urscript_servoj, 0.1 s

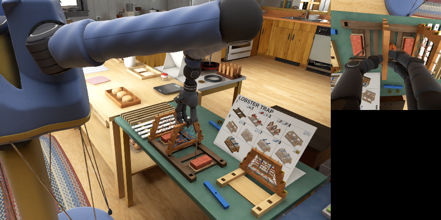R joints 108 40 -121 125 -63 2 71, 610 -181 968, -2 7 -100, -18 98 8, 8, tips 0 -17 176, 15 13 178, -15 13 178. Torso joints 774. Camera 96 -1127 1575, 35 82 -45, 92 -39 1
servoj([1.8917, 0.7024, -2.1182, 2.1868, -1.0975, 0.0306, 1.2417])
rq_move(242)
set_thumb([0.000, -0.017, 0.176])
set_index([0.015, 0.013, 0.178])
set_middle([-0.015, 0.013, 0.178])
set_torso([0.774])

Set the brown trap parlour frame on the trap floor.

servoj([1.8877, 0.6993, -2.1180, 2.1841, -1.0962, 0.0280, 1.2421])
rq_move(255)
set_thumb([0.000, 0.006, 0.165])
set_index([0.015, -0.006, 0.170])
set_middle([-0.015, -0.004, 0.170])
